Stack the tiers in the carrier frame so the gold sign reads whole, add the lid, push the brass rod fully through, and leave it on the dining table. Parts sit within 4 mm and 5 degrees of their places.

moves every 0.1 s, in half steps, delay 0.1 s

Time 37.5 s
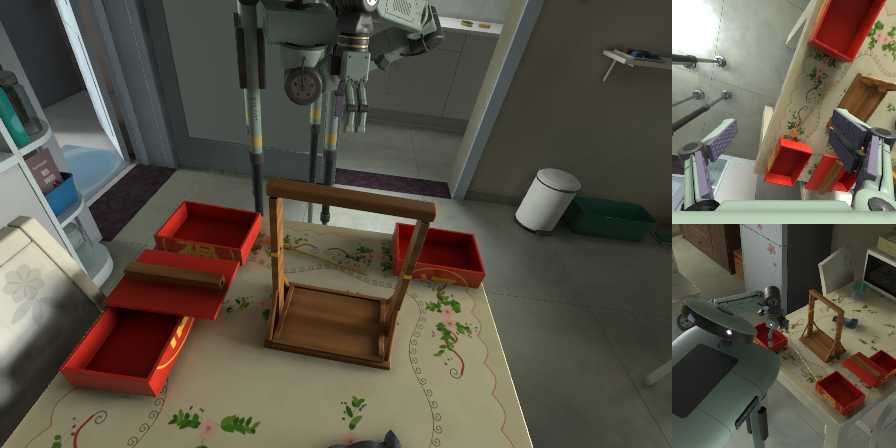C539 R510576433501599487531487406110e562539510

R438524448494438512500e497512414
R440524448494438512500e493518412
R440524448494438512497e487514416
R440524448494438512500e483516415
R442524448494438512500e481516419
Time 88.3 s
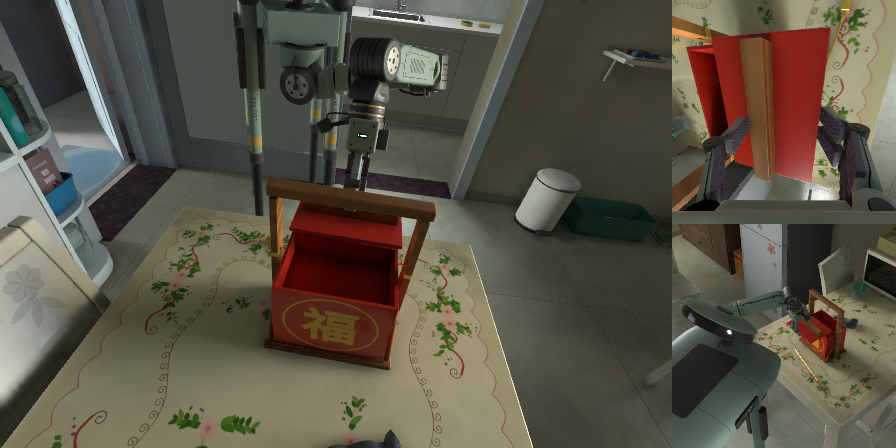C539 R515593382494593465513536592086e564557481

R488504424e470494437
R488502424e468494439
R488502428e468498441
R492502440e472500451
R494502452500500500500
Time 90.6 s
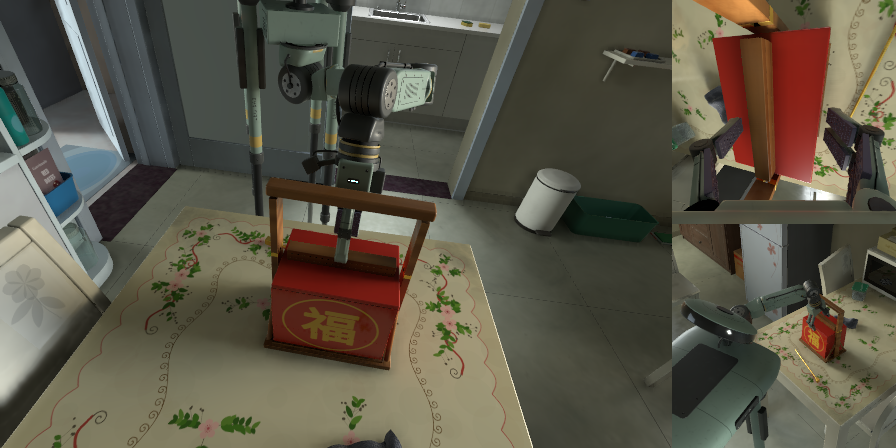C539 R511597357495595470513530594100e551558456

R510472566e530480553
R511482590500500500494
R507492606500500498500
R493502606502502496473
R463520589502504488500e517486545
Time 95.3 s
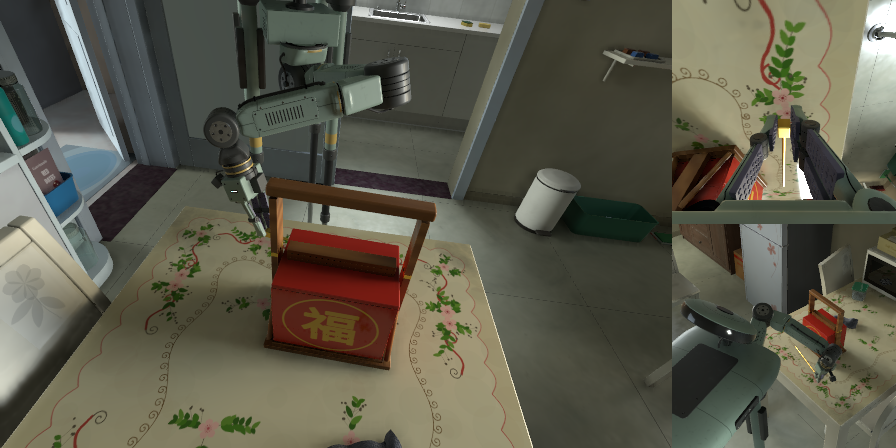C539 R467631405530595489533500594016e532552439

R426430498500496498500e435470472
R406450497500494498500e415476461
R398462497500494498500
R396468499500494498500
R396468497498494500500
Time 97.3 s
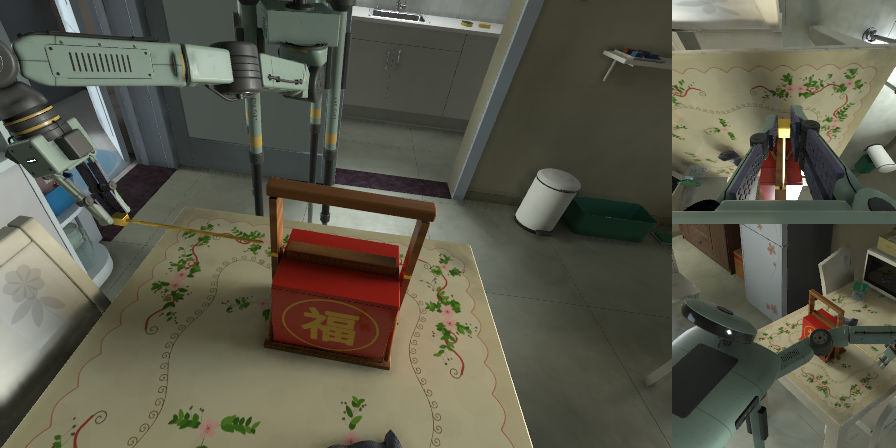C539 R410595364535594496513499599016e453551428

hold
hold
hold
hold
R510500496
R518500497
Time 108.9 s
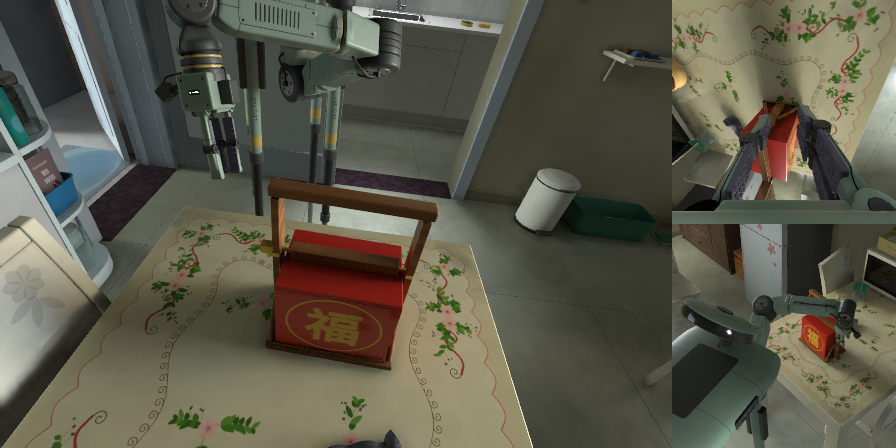C539 R456578380516594469515529595034e524538441

done
